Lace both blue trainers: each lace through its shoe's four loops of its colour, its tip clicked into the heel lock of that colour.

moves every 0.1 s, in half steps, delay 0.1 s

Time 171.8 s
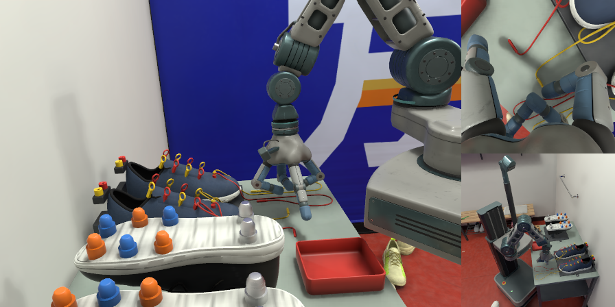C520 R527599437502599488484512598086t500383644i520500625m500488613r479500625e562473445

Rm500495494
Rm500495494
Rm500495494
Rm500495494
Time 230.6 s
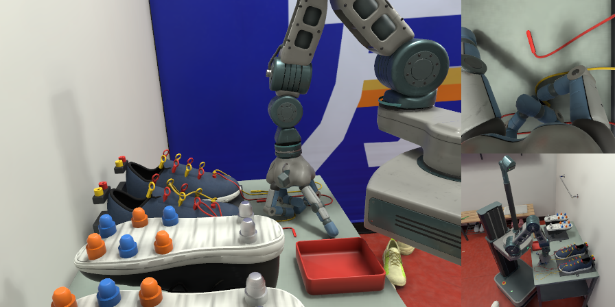C520 R530611434506599489451512586084t500374636i510500627m500477599r490500627e547478442

Ri495500501r505500501
Ri494500500r506500500
hold
R500504500500498500500
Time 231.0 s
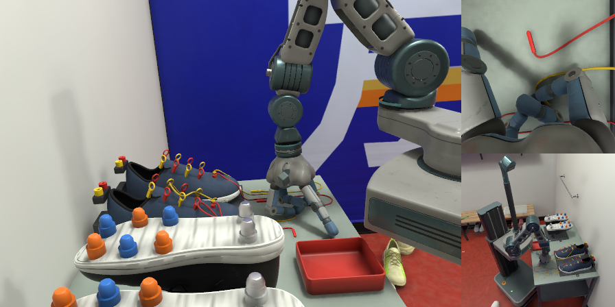C520 R530611434506599490451512586084t500374636i507500629m500477599r493500629e548477442

R500498500500492498500
R500488500502482498500r506500497
R492470501503464496500i494500496
R480454501504450497500r506500495
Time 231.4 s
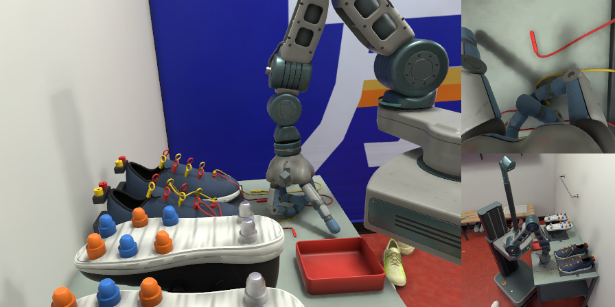C520 R530609434507599491446512583084t500374636i507500632m500477599r493500632e549476441

R455442502506444497500i494500495
R431436503506440497500
R413432505506438497500
R404432506508438497500
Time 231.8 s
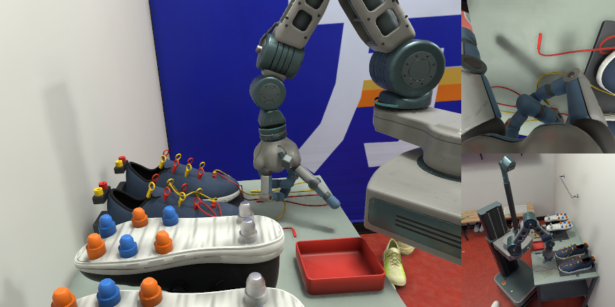C520 R521598434511599498418510556084t500374636i507500632m500477599r493500632e552472438

R400432505508440499500
R399432505508440499500
R399436505510438501500
R399440503510438501500
